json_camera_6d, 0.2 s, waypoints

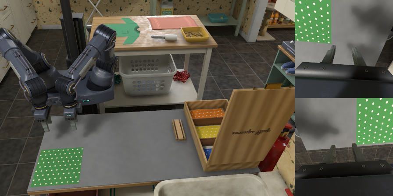R -469 129 1166, -2 78 62, 11 62 -78, 45. L -345 123 1178, -2 78 63, -10 -62 77, 45. Base. Camera 946, 2 -78 -62
{"right": {"position": [-0.469, 0.129, 1.166], "rotation": [0.994, -0.050, 0.096, 0.106, 0.621, -0.776], "gripper": 0.045}, "left": {"position": [-0.345, 0.123, 1.178], "rotation": [-0.994, 0.051, -0.093, -0.104, -0.624, 0.775], "gripper": 0.045}, "base": [0.000, 0.000, 0.000]}

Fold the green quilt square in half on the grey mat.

{"right": {"position": [-0.468, 0.155, 1.148], "rotation": [0.994, -0.050, 0.096, 0.106, 0.620, -0.777], "gripper": 0.045}, "left": {"position": [-0.344, 0.148, 1.160], "rotation": [-0.994, 0.052, -0.093, -0.105, -0.623, 0.775], "gripper": 0.045}, "base": [0.000, 0.000, 0.000]}
